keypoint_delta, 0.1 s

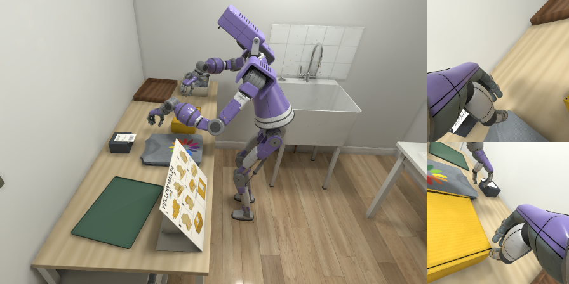R -161 833 1668, -14 98 -10, -79 -18 -59, 12, tips 15 33 125, 21 60 125, 4 60 125, -12 61 122. L -330 881 1361, -16 99 4, 87 16 -47, 26, tips 15 -27 124, 21 -68 125, 4 -67 126, -13 -68 121. Base. Camera 1796, 2 60 80, 100 -3 0

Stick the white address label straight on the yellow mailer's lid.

R500500500497500497504502502t500500500i500499501m500500500r500501500 L485511465480499492465488472t500500500i501500500m500500500 B500500500
